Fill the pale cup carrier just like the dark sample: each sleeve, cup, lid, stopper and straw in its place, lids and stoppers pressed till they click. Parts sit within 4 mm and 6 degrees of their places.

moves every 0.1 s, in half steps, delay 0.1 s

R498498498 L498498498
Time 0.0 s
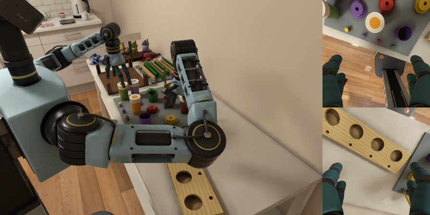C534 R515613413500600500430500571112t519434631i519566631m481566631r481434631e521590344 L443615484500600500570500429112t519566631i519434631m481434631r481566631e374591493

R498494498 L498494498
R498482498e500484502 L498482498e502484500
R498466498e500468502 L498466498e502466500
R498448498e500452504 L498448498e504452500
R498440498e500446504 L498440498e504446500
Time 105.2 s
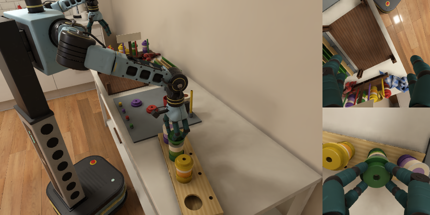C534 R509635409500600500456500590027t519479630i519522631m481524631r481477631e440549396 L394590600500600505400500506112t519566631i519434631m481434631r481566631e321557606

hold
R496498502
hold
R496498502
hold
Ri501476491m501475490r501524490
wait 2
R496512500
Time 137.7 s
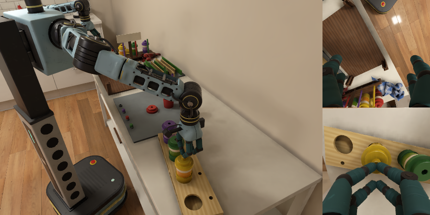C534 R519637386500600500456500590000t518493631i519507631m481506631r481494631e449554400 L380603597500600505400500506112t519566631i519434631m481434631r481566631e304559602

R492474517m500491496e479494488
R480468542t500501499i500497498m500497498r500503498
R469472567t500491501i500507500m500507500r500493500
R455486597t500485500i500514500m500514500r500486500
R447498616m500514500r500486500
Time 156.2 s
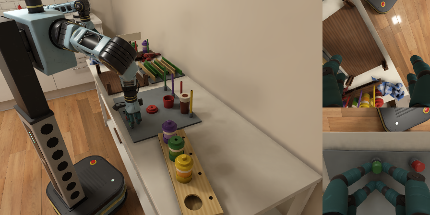C534 R458666468500600500456500590012t519487630i519515630m481504630r481494630e463559411 L380603597500600505400500506112t519566631i519434631m481434631r481566631e304559602

R498478498
hold
hold
hold
hold
R511486487
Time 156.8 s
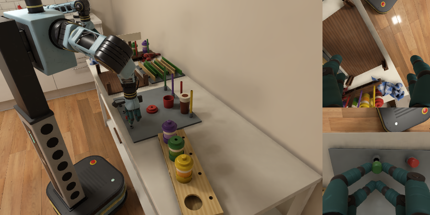C534 R458663468500600500456500590012t519487630i519515630m481504630r481494630e462558410 L380603597500600505400500506112t519566631i519434631m481434631r481566631e304559602

R525470471
R545450451e441464452
R558436436e424456445
R569426427e412456442
R572424420
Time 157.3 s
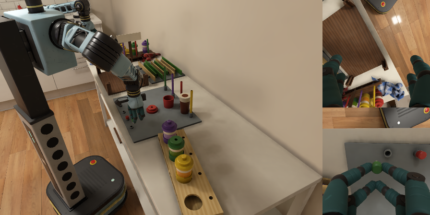C534 R466654460500600500456500590012t519487630i519515630m481504630r481494630e450551401 L380603597500600505400500506112t519566631i519434631m481434631r481566631e304559602

R578426418
R580432414
R584436411e452482483
R585440409e463490488
R587448407e481500494
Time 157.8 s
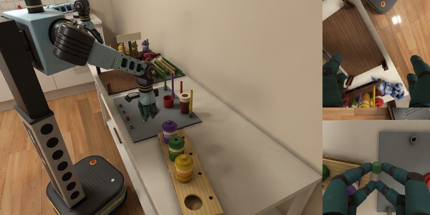C534 R483640442500600500456500590012t519487630i519515630m481504630r481494630e437545395 L380603597500600505400500506112t519566631i519434631m481434631r481566631e304559602

R589460405e494506497
R591472402
R591484402
R585490409
R576496418
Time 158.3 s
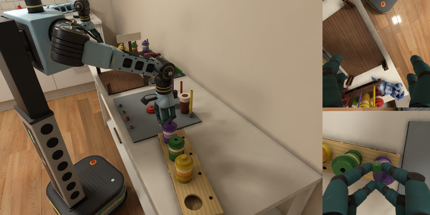C534 R502633422499600501456499590012t519487630i519515630m481504630r481494630e439547395 L380603597500600505400500506112t519566631i519434631m481434631r481566631e304559602

R558506436
R542512454
R521512474
R509506487
hold
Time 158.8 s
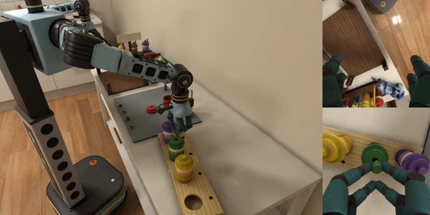C534 R513634411499600501456499590012t519487630i519515630m481504630r481494630e444549397 L380603597500600505400500506112t519566631i519434631m481434631r481566631e304559602

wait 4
R496498500
hold
hold
hold
R498508502
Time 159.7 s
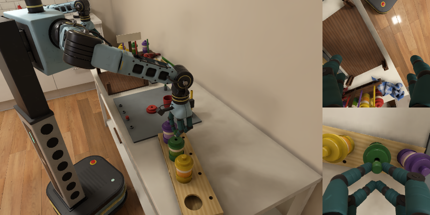C534 R513634411500600500456500590012t519487630i519515630m481504630r481494630e444549397 L380603597500600505400500506112t519566631i519434631m481434631r481566631e304559602

R498518502
R498524502
R498524500
R496520500
R496518500
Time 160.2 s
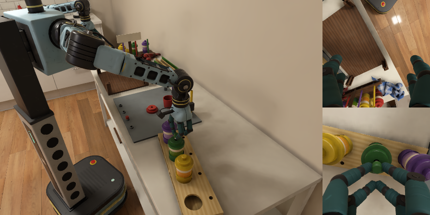C534 R513639411500600500456500590012t519487630i519515630m481504630r481494630e446550398 L380603597500600505400500506112t519566631i519434631m481434631r481566631e304559602

hold
hold
R498500500
hold
hold
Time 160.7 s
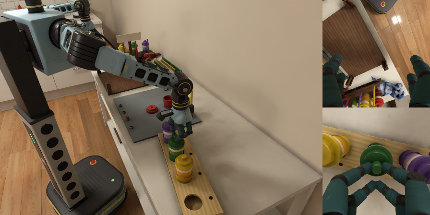C534 R513641412500600500456500590012t519487630i519515630m481504630r481494630e446550398 L380603597500600505400500506112t519566631i519434631m481434631r481566631e304559602

Rt500507498i500488496m500490495r500511495
Rt500499500i500499500m500501500r500501500
Rt500498500i500502500m500502500r500498500
Rt500496500i500504500m500504500r500496500
Rt500494500i500507500m500511500r500489500
Rt500494500i500507500m500511500
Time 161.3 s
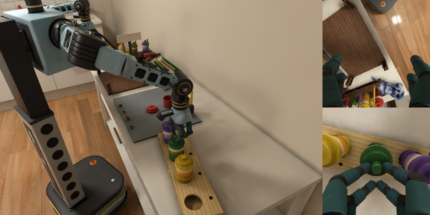C534 R513641412500600500456500590019t519484631i519518631m481508630r481491631e446550398 L380603597500600505400500506112t519566631i519434631m481434631r481566631e304559602

Rt500498500i500502500m500510500r500491500
Ri500498500
R498492500
R496482500
R496474500t500504500i500495500m500496500r500504500
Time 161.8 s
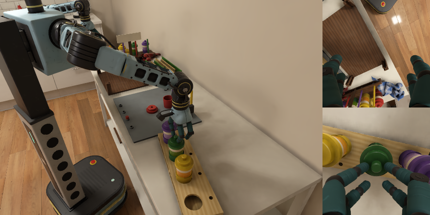C534 R513640412500600500456500590024t519480631i519520631m481519631r481481631e446550398 L380603597500600505400500506112t519566631i519434631m481434631r481566631e304559602

R496472500
R498476500t500504500i500495500
Rt500504500i500495500m500496500r500504500
R498496500t500504500i500495500m500496500r500504500
R498502500t500504500i500495500
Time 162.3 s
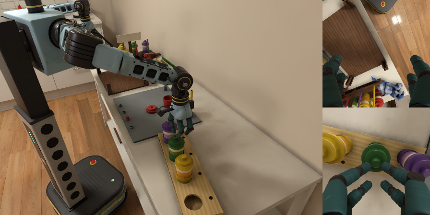C534 R513636412500600500456500590012t519486631i519514631m481514631r481486631e444549398 L380603597500600505400500506112t519566631i519434631m481434631r481566631e304559602

R496504500t500504500i500495500m500496500r500504500
R496508498t500504500i500495500m500496500r500504500
R496510498t500504500i500495500r500504500
R498512498t500504500i500495500m500496500r500504500e502512500
R498510500t500504500i500496500m500496500r500504500e502510500
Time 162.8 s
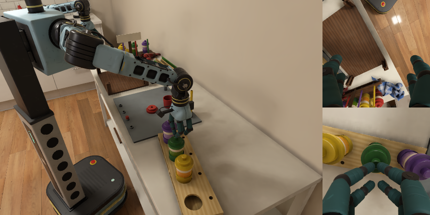C534 R513637412500600500456500590000t519492631i519508631m481509631r481491631e445550398 L380603597500600505400500506112t519566631i519434631m481434631r481566631e304559602

Rt500499500i500500499r500504501
Rt500501499i500498499m500499500r500501500
Rt500506498i500491496m500493497r500507497
Rt500506498r500507496
hold
hold
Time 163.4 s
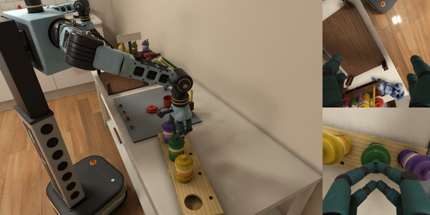C534 R513638412500600500456500590000t519492631i519507631m481507631r481494630e445550398 L380603597500600505400500506112t519566631i519434631m481434631r481566631e304559602

R498488504
R497470512
R497460534
R496460561502500498500t500505498
R495472593502500496500t500501499i500498498m500498498r500501498
R498482617t500493500i500507500m500506500r500493500
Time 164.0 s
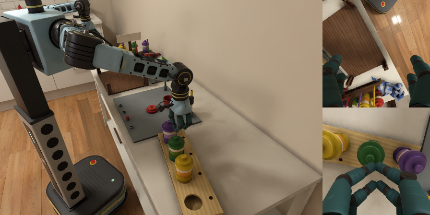C534 R513633417500600500456500590000t519493631i519505630m481506631r481494630e444549397 L380603597500600505400500506112t519566631i519434631m481434631r481566631e304559603

R497488633502500496500t500488501i500513501m500512501r500488501
R498490637504500496500t500489501i500513501m500512501r500488501
R496490639
R496490639504500496500i500504500r500496500
R496490639504500496500
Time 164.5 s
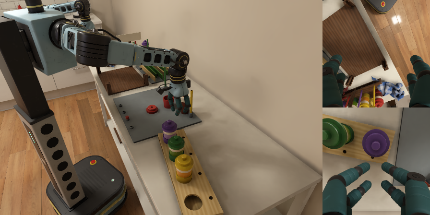C534 R513630446503600501456501590021t519481631i519518631m481518631r481482631e454551403 L380603597500600505400500506112t519566631i519434631m481434631r481566631e304559602

R496490639504500496500
R496490639504500496500
R496490639504500496500
R496490639504500496500
R496490639504500496500
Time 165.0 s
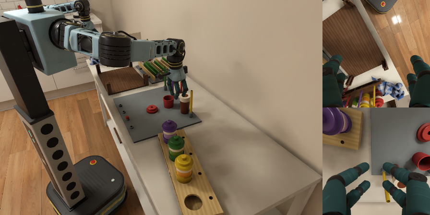C534 R513628476506600502457501590022t519481631i519519631m481519631r481481631e467557415 L380603597500600505400500506112t519566631i519434631m481434631r481566631e304559602

R496490639504500496500
R496490639504500496500
R494490639504500496500e549522606
R496492639503500494500
R496490639
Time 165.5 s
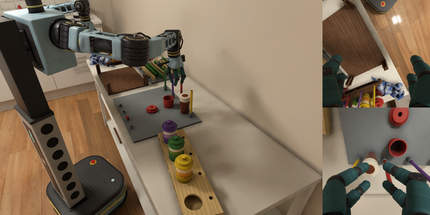C534 R512626506508600504457500590022t519481631i519519631m481519631r481481631e478563436 L380603597500600505400500506112t519566631i519434631m481434631r481566631e304559602

R496492637503500494500
R495494631
R496498617504500496500
R497506591
R498512562
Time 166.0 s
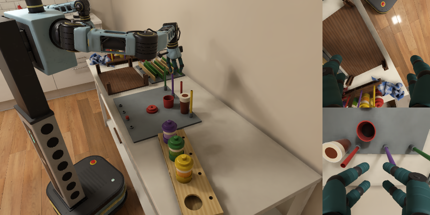C534 R512625531511599505457500590022t519481631i519519631m481519631r481481631e481566456 L380603597500600505400500506112t519566631i519434631m481434631r481566631e304559602

R497510534502498496500
R499506512
R500502500502500498500
R500500498
hold
